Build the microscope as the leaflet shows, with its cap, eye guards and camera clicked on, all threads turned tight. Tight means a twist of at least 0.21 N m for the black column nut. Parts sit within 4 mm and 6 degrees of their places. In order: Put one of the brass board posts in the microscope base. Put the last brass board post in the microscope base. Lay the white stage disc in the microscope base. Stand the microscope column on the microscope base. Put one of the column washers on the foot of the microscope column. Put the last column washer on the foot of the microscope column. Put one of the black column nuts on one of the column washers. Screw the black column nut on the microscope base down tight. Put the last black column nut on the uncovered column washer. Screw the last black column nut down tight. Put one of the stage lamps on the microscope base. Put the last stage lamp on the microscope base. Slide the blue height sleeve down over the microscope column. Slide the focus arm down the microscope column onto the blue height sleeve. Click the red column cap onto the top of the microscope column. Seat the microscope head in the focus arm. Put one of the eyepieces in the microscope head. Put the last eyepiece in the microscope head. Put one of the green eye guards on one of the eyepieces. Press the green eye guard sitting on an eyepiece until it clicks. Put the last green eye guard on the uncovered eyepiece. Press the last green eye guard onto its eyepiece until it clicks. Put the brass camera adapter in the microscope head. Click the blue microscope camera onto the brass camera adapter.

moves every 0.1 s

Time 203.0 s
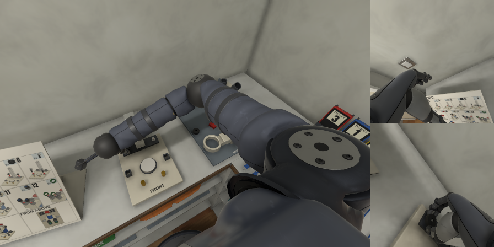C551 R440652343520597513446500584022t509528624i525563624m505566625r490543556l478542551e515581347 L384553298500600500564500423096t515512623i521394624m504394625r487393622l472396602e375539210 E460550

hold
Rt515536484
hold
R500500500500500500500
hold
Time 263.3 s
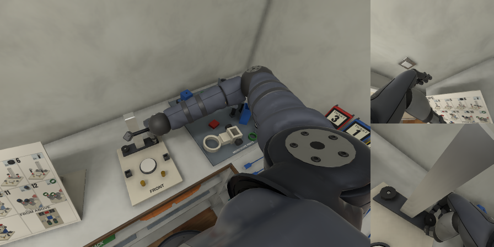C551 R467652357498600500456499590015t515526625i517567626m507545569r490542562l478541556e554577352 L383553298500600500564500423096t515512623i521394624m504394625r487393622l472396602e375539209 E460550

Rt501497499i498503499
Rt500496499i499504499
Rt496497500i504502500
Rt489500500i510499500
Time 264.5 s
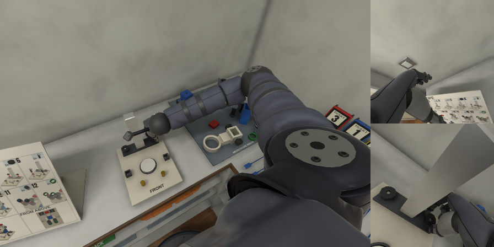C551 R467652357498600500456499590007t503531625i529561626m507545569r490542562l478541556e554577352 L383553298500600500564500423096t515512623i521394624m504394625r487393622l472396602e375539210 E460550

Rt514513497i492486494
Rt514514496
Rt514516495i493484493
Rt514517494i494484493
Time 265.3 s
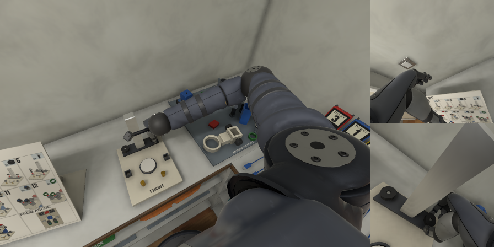C551 R467652357498600500456499590016t515526625i515568626m507545569r490542562l478541556e554577352 L383553298500600500564500423096t515512623i521394624m504394625r487393622l472396602e375539210 E460550

Rt500496499i499504499
Rt498497499i502503499
Rt492499500i508500500
Rt486503500i514496500
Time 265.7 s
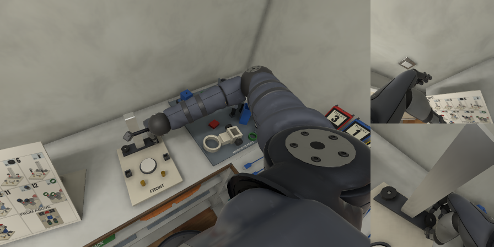C551 R467652357498600500456500590020t509523624i521570626m507545569r490542562l478541556e554577352 L383553298500600500564500423096t515512623i521394624m504394625r487393622l472396602e375539210 E460550

Rt484507500i514492500
Rt490509500i509492500
Rt501512500i500490499
Rt510516499i493485496
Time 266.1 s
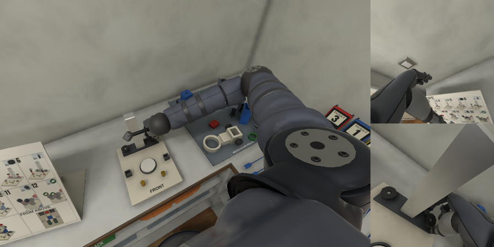C551 R467652357498600500456500590005t499533625i531560626m507545569r490542562l478541556e554577352 L383553298500600500564500423096t515512623i521394624m504394625r487393622l472396602e375539210 E460550

Rt514517498i491483495
Rt515511499i492486495
Rt515511499
Rt515511497i492486494
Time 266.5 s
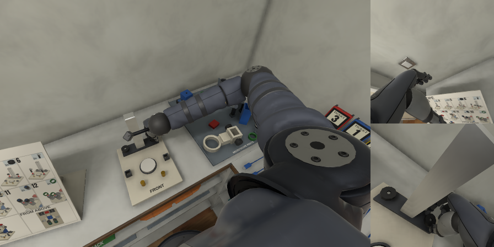C551 R467652357498600500456499590007t502532625i528561626m507545569r490542562l478541556e554577352 L383553298500600500564500423096t515512623i521394624m504394625r487393622l472396602e375539210 E460550

Rt515513497
Rt516514496i493485494
Rt515516495i493484494
Rt516517494
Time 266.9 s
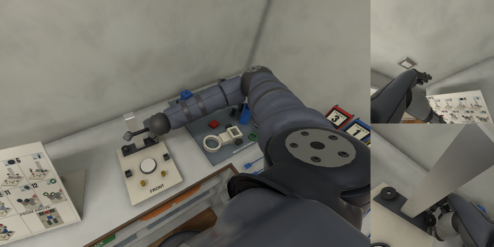C551 R467652357498600500456499590012t506528625i521565626m507545569r490542562l478541556e554577352 L383553298500600500564500423096t515512623i521394624m504394625r487393622l472396602e375539210 E460550

Ri495483493
Rt513519494i498482494
Rt505499500i496502500
Rt504496500i498504500
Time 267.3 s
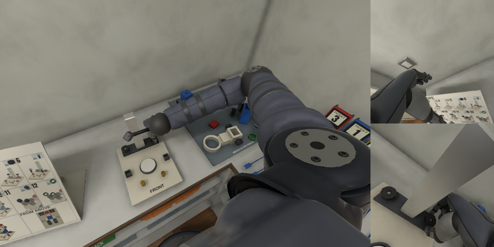C551 R467652357498600500456499590015t511526624i516567626m507545569r490542562l478541556e554577352 L383553298500600500564500423096t515512623i521394624m504394625r487393622l472396602e375539209 E460550

Rt503495500i500504500
R500500500t496497500i505502499
Rt488502500i511498500
Rt484507500i515494500
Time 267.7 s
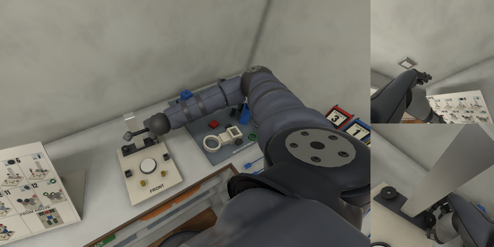C551 R467652357498600500456500590019t506524625i524569626m507545569r490542562l478541556e554577352 L383553298500600500564500423096t515512623i521394624m504394625r487393622l472396602e375539210 E460550

Rt487508500i513492500
Rt497510500i504491499
Rt507514499i495487497
Rt513517498i490483495
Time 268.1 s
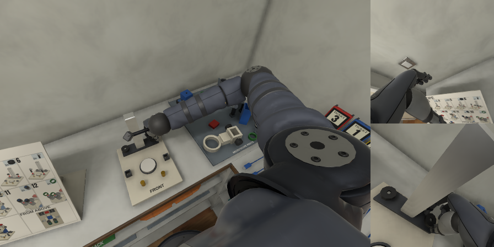C551 R467652357498600500456500590004t499533625i530560626m507545569r490542562l478541556e554577352 L383553298500600500564500423096t515512623i521394624m504394625r487393622l472396602e375539210 E460550

Rt515511499i492486496
Rt515511499i493487495
Rt516511498
Rt516512497i493486494
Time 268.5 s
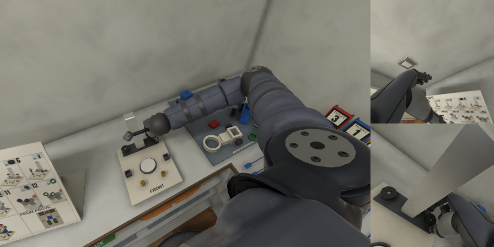C551 R467652357498600500456499590006t501532624i528561626m507545569r490542562l478541556e554577352 L383553298500600500564500423096t515512623i521394624m504394625r487393622l472396602e375539210 E460550

Rt516513496i492486494
Rt517514496
Rt517515496i493485494
Rt517517495
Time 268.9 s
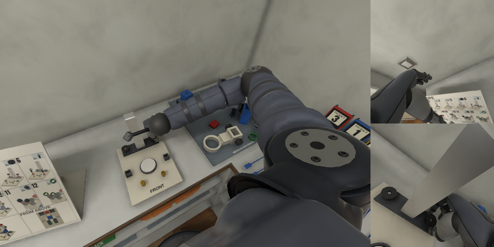C551 R467652357498600500455499589011t504529624i520565626m507545569r490542562l478541556e555577352 L384553298500600500564500423096t515512623i521394624m504394625r487393622l472396602e375539210 E460550

Rt517517495i496483494
Rt511517495i498483494
Rt510509498i498491497
Rt510498500i498502499
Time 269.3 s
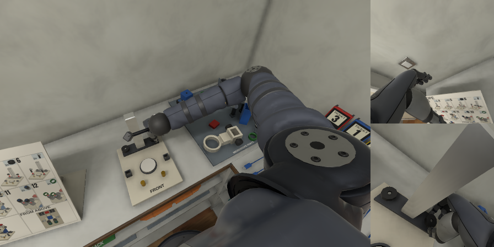C551 R467652357498600500455499589014t505527624i517566626m507545569r490542562l478541556e555577352 L384553298500600500564500423096t515512623i521394624m504394625r487393622l472396602e375539209 E460550

Rt510494501i498505500
hold
hold
hold
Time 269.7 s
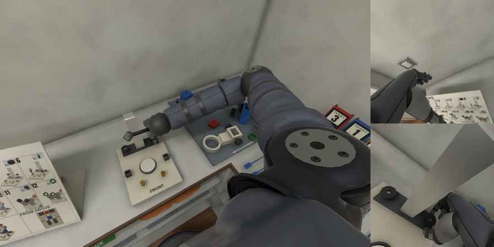C551 R467652357498600500456500590021t515522625i515570626m507545569r490542562l478541556e554577352 L383553298500600500564500423096t515512623i521394624m504394625r487393622l472396602e375539210 E460550

hold
hold
Rt500501500i500501500m500499504r500499502l500500501
Rr500498504l500500502
Rm500500502r500500502
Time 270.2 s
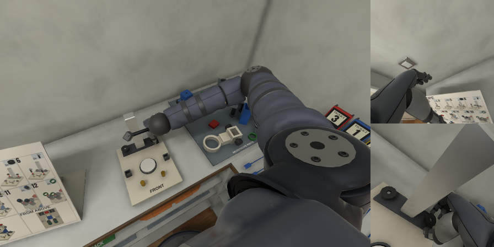C551 R467652357498600500456500590021t515522625i515571626m507544572r490541564l478541557e554577352 L383553298500600500564500423096t515512623i521394624m504394625r487393622l472396602e375539210 E460550

Rt500498500i500504500m499501502
Rt500488501i502513501m499502517l501499501
Rt500476501i505524501m498520541l501498501
Rt500473499i507527498m499550547r500499501l501499501
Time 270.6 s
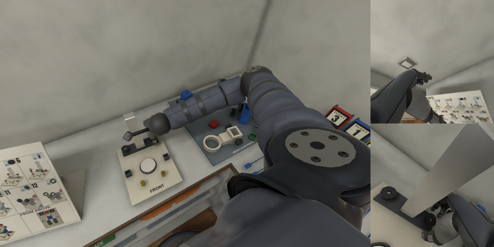C551 R467652357498600500456500590041t515510626i517586628m505547594r490542565l479540558e554577352 L383553298500600500564500423096t515512623i521394624m504394625r487393622l472396602e375539210 E460550

Rt501481498m501559531
Rt500487497i504509497m501537512l500500501
Rm501518500
Rm501507499
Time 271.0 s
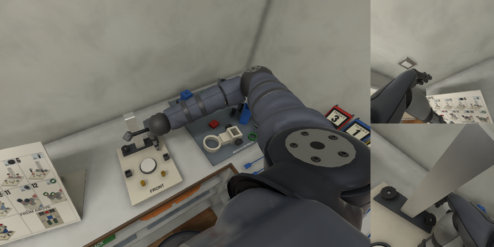C551 R467652357498600500456500590096t515489623i523601626m506601625r490541566l479539559e554577352 L383553298500600500564500423096t515512623i521394624m504394625r487393622l472396602e375539210 E460550

Rt500499500
hold
Rt500514502i500494500m500489501
R500500500500501499500t500512502i500491500m500487501
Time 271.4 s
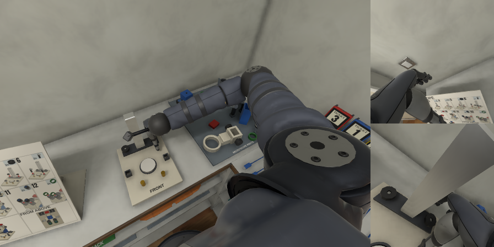C551 R467652357498600500456500590096t515491624i523601626m506603625r490541566l479539560e554577352 L383553298500600500564500423096t515512623i521394624m504394625r487393622l472396602e375539210 E460550

Rt500512500i500491499m500488500
Rt500509499i501491499m500489499
Rt500510500i501489500m500488500
Rt500513500i500487500m500488500
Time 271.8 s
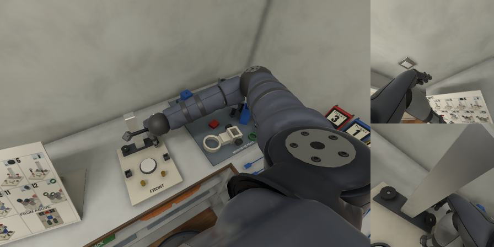C551 R467652357499600500457500590065t515507624i524586625m506586625r490541566l479539560e554577352 L383553298500600500564500423096t515512623i521394624m504394625r487393622l472396602e375539210 E460550

Rt500512500i500488500m500488500
Rt500510500i500490500m500489500
Rt500507500i500495500m500495500
Rt500502500i500497500m500497500
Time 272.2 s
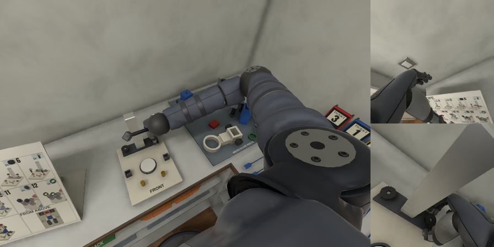C551 R467652357499600500457500590038t515520625i524573625m506573625r490541566l479539560e554577352 L383553298500600500564500423096t515512623i521394624m504394625r487393622l472396602e375539210 E460550

Rt500503500
Rt501505499i499496499m500496499l500500499
Rt500502500i500499500m500499500l501500500
hold
Rt500506500i500493500m500493500
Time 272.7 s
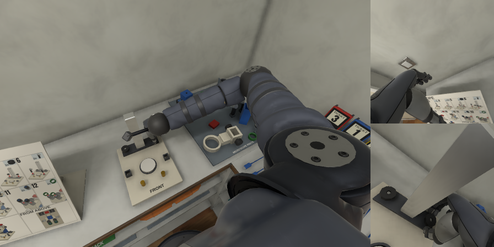C551 R467652357499600500457500590033t515523624i524571625m506571625r490541566l479539559e554577352 L383553298500600500564500423096t515512623i521394624m504394625r487393622l472396602e375539210 E460550

Rt500511500i500488500m500488500
Rt500511500i500489500m500489500
Rt501512496i499497498m500495497r500500499l500500499
Rt503527489i498492495m499490493r500500497l500500497
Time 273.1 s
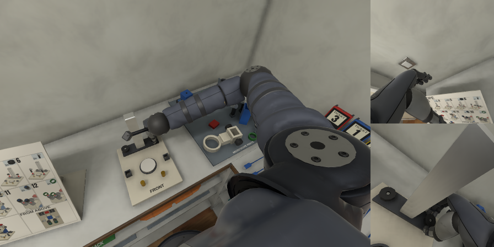C551 R467652357499600500457500590025t515526625i524565626m507566627r490541566l479539559e554577352 L383553298500600500564500423096t515512623i521394624m504394625r487393622l472396602e375539210 E460550

R501501499t504538482i497485493m499484490
Rt504535485m499483492r500500497l500500497
Ri497482494m499481492r500500497
R500499501500503500500t503534485l501501498
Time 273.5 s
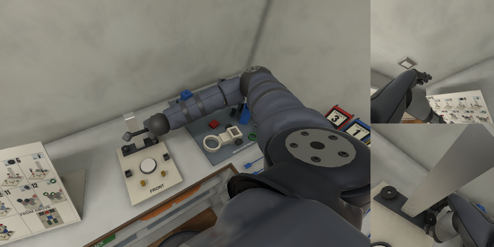C551 R467652357499600500457500590023t516529624i524565625m506567625r490540562l479539556e554578352 L383553298500600500564500423096t515512623i521394624m504394625r487393622l472396602e375539210 E460550

R500499501500506500500r500500497l501501498
R500499500501509500500
R501499500501510499500r500501497l500500498
R501499501500510499500
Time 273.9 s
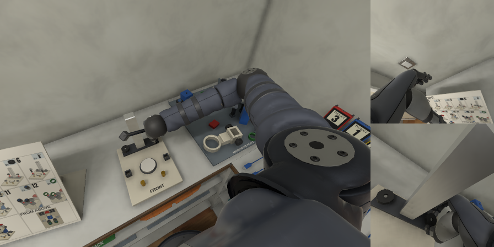C551 R467652357500600500467500594022t513529624i524565625m505567625r490541559l479540553e551579352 L383553298500600500564500423096t515512623i521394624m504394625r487393622l472396602e375539210 E460550

R501499501500509500500
R501499501500510500500t507535485r499501498l500501499
R502499501500510500500e492502500
R502499501500509500500
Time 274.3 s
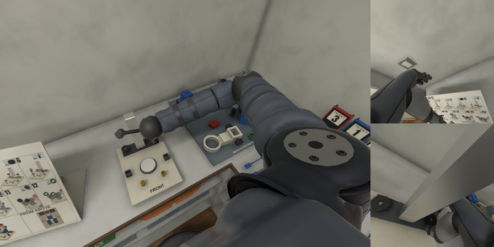C551 R467652357500600500478500598022t511529624i524564625m505567625r490542557l479541552e548581351 L384553298500600500564500423096t515512623i521394624m504394625r487393622l472396602e375539210 E460550

R502499501500506500500
R502499501500504500500t511535485r500501499l500501499
R502499501500504500500
R502499501500504499500
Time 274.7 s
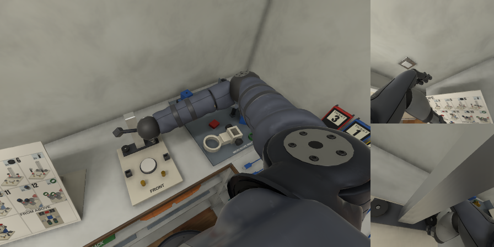C551 R467652357499600500486500599022t510529624i524564625m505567625r490543556l478542551e547581351 L384553298500600500564500423096t515512623i521394624m504394625r487393622l472396602e375539210 E460550

R502499501500504499500t513535484
R502499501500506500500
R502499501500508500500
R502499501500508500500
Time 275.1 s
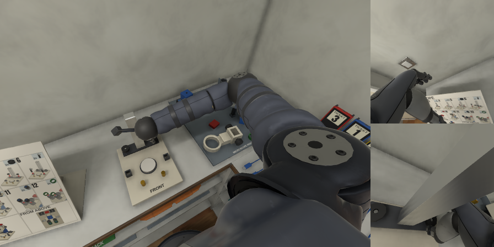C551 R467652357499600500493500600021t510529624i524564625m505567625r490543556l478542551e545582351 L384553298500600500564500423096t515512623i521394624m504394625r487393622l472396602e375539210 E460550

hold
Rt514535484m500481492
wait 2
Rt508519494i498491497m499490496
Rt499500500i499500500m499500500
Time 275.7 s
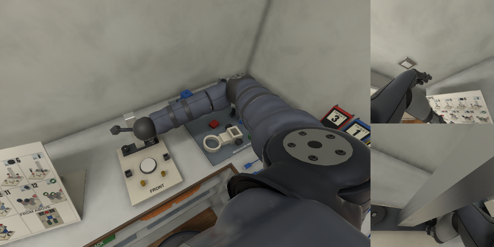C551 R467652357499600500496500600022t511528624i525564625m506567625r490543556l478542551e545583351 L384553298500600500564500423096t515512623i521394624m504394625r487393622l472396602e375539210 E460550

Rt499499500i500502500m500501500
Rt500498500i500503500m500503500
Rt501498500i500503500m500504500
Rt502494500i499505500m500505500r500499502l500499501
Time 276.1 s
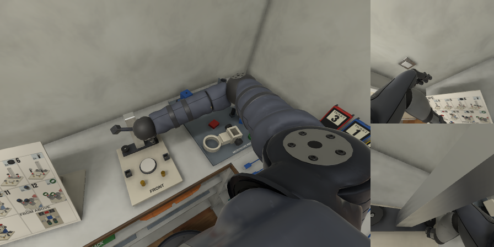C551 R467652357499600500497500600030t510525624i525568625m506571625r490543556l478542551e544583351 L383553298500600500564500423096t515512623i521394624m504394625r487393622l472396602e375539210 E460550

Rt503494500i499505500m501502500r500498506l501497503
R500500499t503497500i499503500r500499504l501498506
Rt503500500r500499503l500499503
Rr500499505l500500502
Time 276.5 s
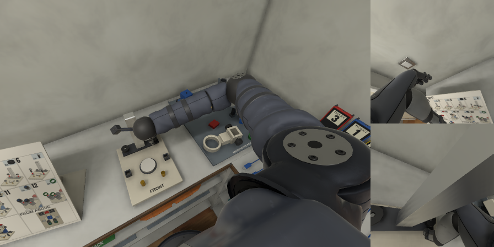C551 R467652357499600500497500600037t514521624i524572625m506572625r490541561l478540555e544583351 L383553298500600500564500423096t515512623i521394624m504394625r487393622l472396602e375539210 E460550

Rl500500502
Rr500500504
hold
Rt500497500i500503500m500504500l500500502
hold
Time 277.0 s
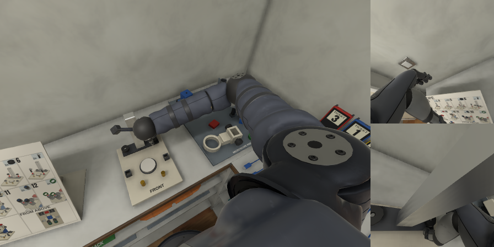C551 R467652357499600500497500600038t515521624i524573625m507573625r490540566l478540558e544583351 L383553298500600500564500423096t515512623i521394624m504394625r487393622l472396602e375539210 E460550

hold
Rl501500501
R500494500
R500483500e500490503
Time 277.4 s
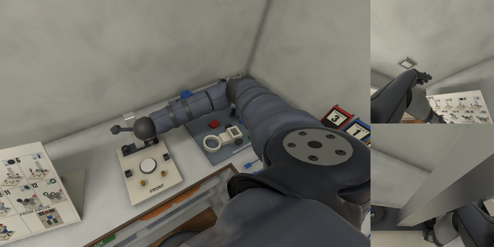C551 R467651357499600500497500600042t514518624i524575625m507576625r490540566l479540559e544582351 L383553298500600500564500423096t515512623i521394624m504394625r487393622l472396602e375539210 E460550

R500474501e501487504
R500470500e502487504
R500469499e502486504
R500468500
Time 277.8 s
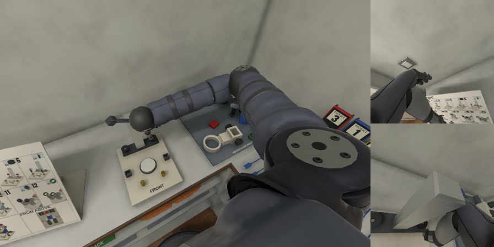C551 R467639357499600500497500600043t514518624i524575625m507576625r490540566l479540560e545577353 L383553298500600500564500423096t515512623i521394624m504394625r487393622l472396602e375539210 E460550

R500469500t501501500
R500469500t501510499i500496500m500495499r500500499l500500499
R505471503t500503500i500498500m500497500r500500501l500499500
R515476507500498499500t501508499i500496500m500496499r500500499
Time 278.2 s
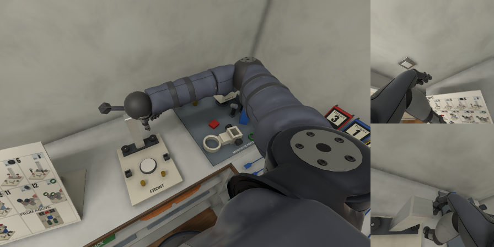C551 R468626357499600500497500600034t515524624i524573625m507573625r490540566l479539559e547571354 L383553298500600500564500423096t515512623i521394624m504394625r487393622l472396602e375539210 E460550

R524482510499494498500t502520495i499490498m499490497r500500497l500500498
R531485513497488498500t500502500i500499500m500499500r499500500l501500500
R533488515496484497500t499492502i500502501m500502502r500500501l500500501e547482493
R532491515497483496500r500500502e545484490
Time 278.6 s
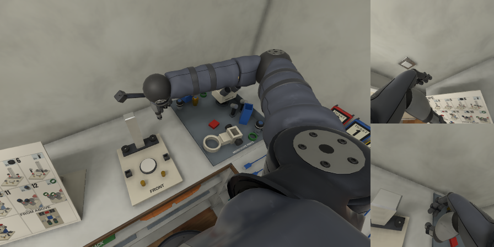C551 R480619362503600497482504598026t516529623i523570625m506570625r490540565l479539559e563565352 L383553298500600500564500423096t515512623i521394624m504394625r487393622l472396602e374539210 E460550

R529493513497482496500e540487488
R527495512497482495500
R526497512497482495500
R525498512498482496500
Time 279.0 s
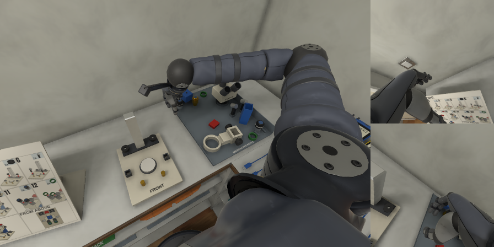C551 R492617368511599494457510590034t515523624i523571625m506571626r490540566l478539560e579560347 L383553298500600500564500423096t515512623i521394624m504394625r487393622l472396602e375539210 E460550

R525500511498482496500
R524501510498483495500
R523502510499483494500
R522502510499482494500
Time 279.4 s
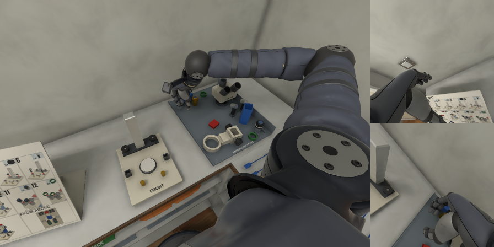C551 R503617372520598496437516576034t515523624i523571625m506571626r490540566l478539560e588558341 L383553298500600500564500423096t515512623i521394624m504394625r487393622l472396602e374539210 E460550

R523502510500482495500
R523502509500482495500
R523502509500482495500
R522502509500482494500
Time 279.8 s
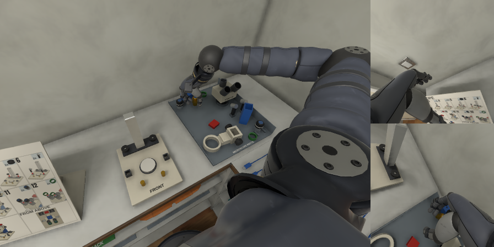C551 R513618376527596502420522557034t515523624i523571625m506571626r490540566l478539560e595557337 L383553298500600500564500423096t515512623i521394624m504394625r487393622l472396602e375539210 E460550

R522502509501482494500
R522502508502482495500
R523502509502482495500
R524502509502482495500
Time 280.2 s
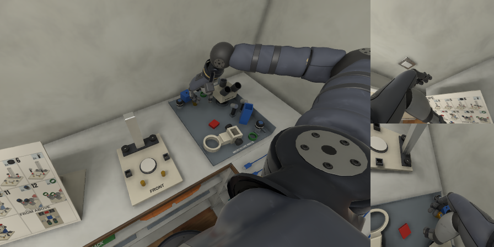C551 R523619380534593512410528535034t515523624i523571625m506571626r490540566l478539560e599556333 L383553298500600500564500423096t515512623i521394624m504394625r487393622l472396602e375539210 E460550

R524502509502482495500
R524502509502483495500
R524502509503483495500
R525502509503482496500
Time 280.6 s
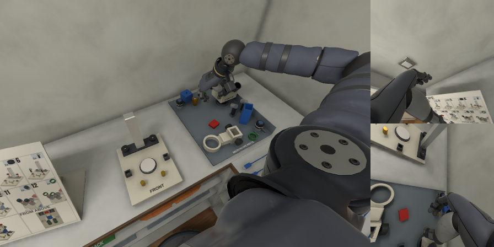C551 R533620385536590524407534512034t515523624i523571625m506571626r490540566l478539560e603555329 L383553298500600500564500423096t515512623i521394624m504394625r487393622l472396602e375539210 E460550

R527502510503482496500
R529502511504482496500
R530503511504482496500
R531506511504482496500
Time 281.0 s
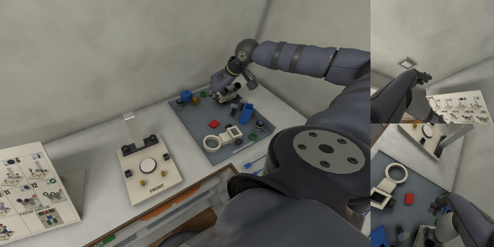C551 R545621390533587537409539489034t515523624i523571625m506571626r490540566l478539560e607554324 L383553298500600500564500423096t515512623i521394624m504394625r487393622l472396602e375539210 E460550

R532511512505483497500
R534518513505485497500
R531521512503489498500
R523521510501494499500
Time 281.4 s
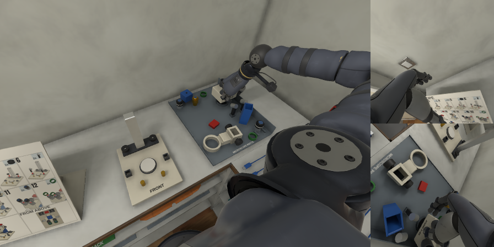C551 R558627395527583548414543472034t515523624i523571625m506571626r490540566l478539560e609552321 L383553298500600500564500423096t515512623i521394624m504394625r487393622l472396602e375539210 E460550

R514516506
hold
R501501500
hold
